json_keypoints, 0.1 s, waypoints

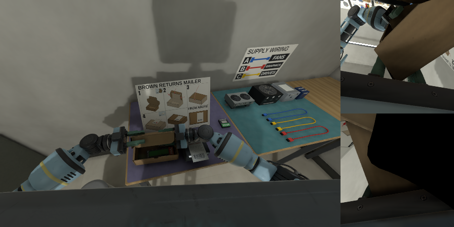R 424 30 110, 7 98 -21, -81 -7 -58, 52. L 397 113 163, 13 -99 2, 99 13 6, 35. Base. Head -2 48. Camera 133 -3 606, 67 -2 -74, -3 -100 0
{"right": {"points": [415.9, -87.4, 135.1, 453.0, 32.1, 130.5, 394.5, 27.1, 89.1]}, "left": {"points": [381.4, 231.8, 160.8, 424.2, 116.5, 164.7, 370.2, 109.3, 161.4]}, "base": [0.0, 0.0, 0.000], "head": [-0.035, 0.837]}

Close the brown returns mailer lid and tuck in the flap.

{"right": {"points": [416.7, -86.6, 136.5, 459.3, 33.1, 133.4, 390.6, 27.0, 85.8]}, "left": {"points": [382.6, 232.5, 159.4, 425.4, 117.2, 162.5, 371.9, 110.0, 159.6]}, "head": [-0.047, 0.837]}
